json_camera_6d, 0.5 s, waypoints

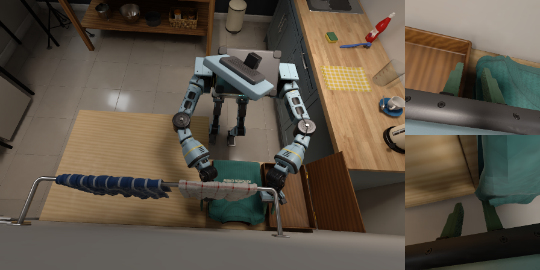R 18 391 996, -6 95 32, 100 5 2, 33. L 347 403 984, -6 94 34, -100 -6 -1, 32. Base. Camera 1131, 4 -42 -91
{"right": {"position": [0.018, 0.391, 0.996], "rotation": [0.002, -0.322, 0.947, 0.998, 0.055, 0.016], "gripper": 0.033}, "left": {"position": [0.347, 0.403, 0.984], "rotation": [-0.011, 0.335, -0.942, -0.998, -0.058, -0.009], "gripper": 0.032}, "base": [0.000, 0.000, 0.000]}

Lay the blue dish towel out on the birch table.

{"right": {"position": [0.009, 0.351, 0.996], "rotation": [0.002, -0.345, 0.939, 0.998, 0.055, 0.018], "gripper": 0.032}, "left": {"position": [0.362, 0.371, 0.978], "rotation": [-0.015, 0.331, -0.943, -0.998, -0.055, -0.003], "gripper": 0.032}, "base": [0.000, 0.000, 0.000]}
